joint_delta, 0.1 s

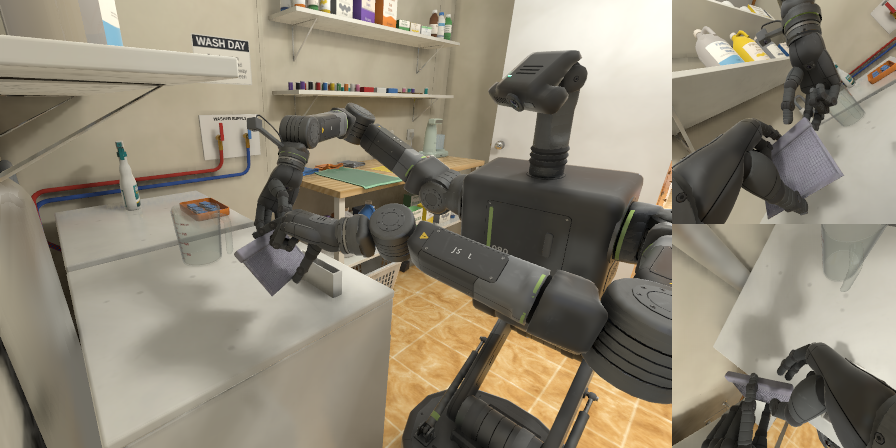R joints -1 119 21 108 -62 56 -57, 514 -314 178, 41 75 -52, 26 -64 -72, 35, tips 15 22 124, 24 72 125, 6 72 125, -10 40 66, -21 39 60. L joints 97 3 -82 88 32 -31 51, 543 -259 146, 40 -56 -73, -33 65 -68, 65, tips 15 8 124, 15 -100 125, 6 -45 62, -10 -43 56, -22 -42 50. Torso joints 172. Camera 821 221 405, -62 -71 -34, -76 66 0

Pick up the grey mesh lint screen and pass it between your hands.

R495503499509494488510492t500505500i500496500m500496500r500500500l500500500 L500500500500500500500485t500485503i500512502m500500500r500500500l500500500
